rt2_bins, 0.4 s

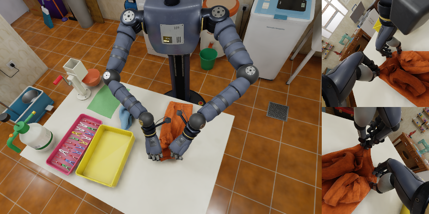R 662 -31 901, 0 0 -100, 94 35 0, 24, tips 15 27 125, 21 67 126, 4 66 126, -13 67 122, -27 69 109. L 673 69 959, 15 -2 -99, -69 71 -12, 0, tips 15 -41 125, 21 -52 126, 5 -50 125, -13 -47 122, -28 -49 109. Base. Camera 968 147 1879, -51 -18 -84, -15 98 -12

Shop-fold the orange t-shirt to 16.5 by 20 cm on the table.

0 128 128 125 128 128 128 190 128 128 128 128 128 128 128 128 128 128 128 128 128 128 128 128 128 128 128 128 128 255 128 128 128 128 128 128 128 128 128 128 128 128 128 128 128 128 128 128
